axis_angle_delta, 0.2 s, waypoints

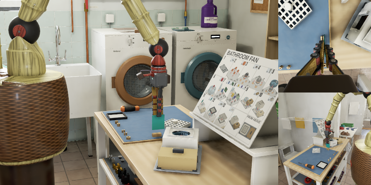R 452 -383 120, 1 0 -100, -38 -92 0, 2. Base. Camera -640 -1631 616, 60 76 -24, 78 -62 0

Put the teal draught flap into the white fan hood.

position: 0.5 -3.6 2.5; rotation: 0.00 0.01 -1.00 7.3; gripper: 0.0
base: 0.0 0.0 0.0
